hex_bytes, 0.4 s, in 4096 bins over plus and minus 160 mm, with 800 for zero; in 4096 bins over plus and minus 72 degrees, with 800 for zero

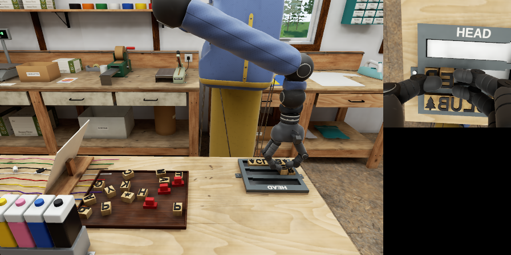R 335 512 708, 1 99 -11, -100 1 3, 16, tips 0 -20 158, 15 19 161, -15 19 161. Base. Camera 554, 0 44 90, 100 0 0

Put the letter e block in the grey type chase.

7DB7FC80B8067CC802FD2800800800800800800800800800800800800
